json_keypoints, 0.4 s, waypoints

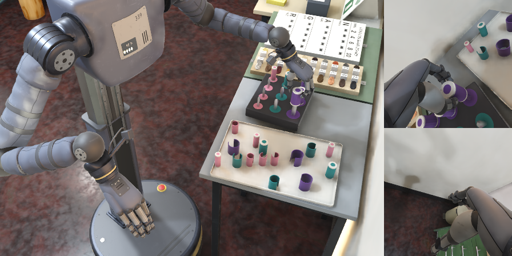R 405 -304 283, 0 0 -100, 100 0 0, 96, tips 15 -12 123, 21 106 124, 4 106 125, -13 107 122, -28 104 102. L 406 494 163, 0 0 -100, -98 -18 0, 30, tips 15 -23 125, 23 -69 125, 6 -68 125, -10 -42 56, -22 -42 51. Base. Camera 946 -647 1234, -48 50 -72, 74 67 -3
{"right": {"points": [404.6, -304.5, 402.8, 346.5, -304.4, 282.8, 462.5, -304.4, 282.8], "thumb": [14.9, -12.0, 123.1], "index": [21.1, 105.6, 124.2], "middle": [3.9, 106.3, 125.3], "ring": [-12.5, 106.7, 121.6], "little": [-28.2, 104.3, 102.2]}, "left": {"points": [406.2, 493.5, 283.0, 381.5, 489.2, 163.0, 430.8, 498.2, 163.0], "thumb": [15.2, -23.4, 124.6], "index": [23.4, -68.9, 125.2], "middle": [6.4, -68.0, 125.2], "ring": [-10.0, -42.2, 56.2], "little": [-21.9, -41.7, 51.0]}, "base": [0.0, 0.0, 0.000]}

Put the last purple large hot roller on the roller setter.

{"right": {"points": [404.8, -304.5, 402.7, 346.8, -304.5, 282.8, 462.8, -304.5, 282.7]}, "left": {"points": [405.0, 494.4, 268.1, 388.5, 491.2, 148.0, 423.5, 497.6, 148.3], "thumb": [15.4, -35.3, 122.3], "index": [22.7, -63.6, 124.1], "middle": [6.2, -62.6, 123.0], "ring": [-10.5, -41.8, 56.7], "little": [-21.3, -41.8, 51.4]}}
